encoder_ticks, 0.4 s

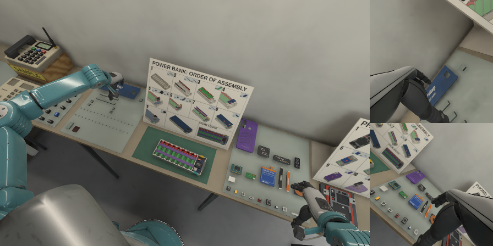R joints 8 59 36 130 67 -100 19, 400 -430 1007, 0 0 -100, 100 0 0, 96, tips 15 -12 123, 21 106 124, 4 106 125. L joints 102 50 -96 79 62 -60 33, 657 377 937, -1 22 -98, -100 0 1, 58, tips 15 3 125, 15 -97 126, 6 -44 75. Torso joints 253. Base. Camera 202 -95 1620, 50 13 -86, 33 -94 5
2142,2720,2459,3524,2813,913,2260,96,15,-12,123,21,106,124,4,106,125,3204,2621,953,2942,2753,1369,2427,58,15,3,125,15,-97,126,6,-44,75,253,0,0,2048

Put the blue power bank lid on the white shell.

2141,2720,2460,3524,2814,913,2260,96,15,-12,123,21,106,124,4,106,125,3156,2523,986,2625,2841,1471,2186,59,15,3,125,15,-97,126,6,-44,75,253,0,0,2048
